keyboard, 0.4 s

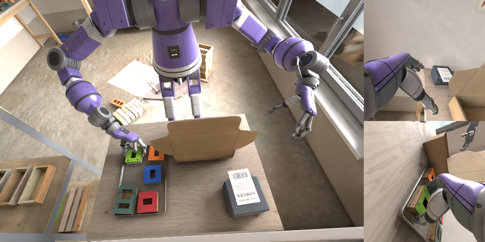R -290 666 303, 3 79 -62, 100 0 5, 63, tips 15 9 125, 23 87 126, 6 87 125, -10 40 61. L 300 500 322, -65 71 -27, -30 9 95, 96, tips 15 12 123, 21 -106 124, 4 -106 125, -13 -107 122. Base. Camera 690, -9 81 58, 99 10 0

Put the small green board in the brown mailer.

R> r51 x15 thumb 0 1 0 ring 0 1 -4
